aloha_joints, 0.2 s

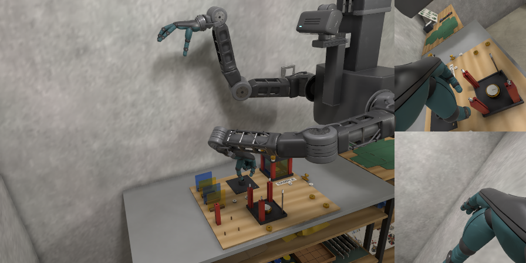R joints 89 13 -10 80 11 -94 8, 666 -286 709, 59 -6 -80, 80 -7 59, 96, tips 15 -12 123, 21 106 124, 4 106 125, -13 107 122. L joints 84 5 -92 58 119 -103 -117, 491 -18 186, 0 0 -100, 99 12 0, 19, tips 15 -23 124, 15 -71 125, 6 -43 74, -10 -40 66. Torso joints 354. Base. Camera 936 878 830, -25 -88 -39, -94 32 -10
[1.472, 0.082, -1.604, 1.016, 2.075, -1.794, -2.041, 0.20, 0.015, -0.023, 0.124, 0.015, -0.071, 0.125, 0.006, -0.043, 0.074, -0.010, -0.040, 0.066, 1.549, 0.233, -0.168, 1.399, 0.184, -1.642, 0.135, 1.00, 0.015, -0.012, 0.123, 0.021, 0.106, 0.124, 0.004, 0.106, 0.125, -0.013, 0.107, 0.122, 0.354, 0.000, 0.000, 0.000]

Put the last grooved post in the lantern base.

[1.454, 0.099, -1.583, 0.970, 2.081, -1.740, -1.954, 0.19, 0.015, -0.023, 0.124, 0.015, -0.071, 0.126, 0.006, -0.044, 0.074, -0.010, -0.040, 0.066, 1.549, 0.233, -0.168, 1.400, 0.184, -1.642, 0.135, 1.00, 0.015, -0.012, 0.123, 0.021, 0.106, 0.124, 0.004, 0.106, 0.125, -0.013, 0.107, 0.122, 0.354, 0.000, 0.000, 0.000]
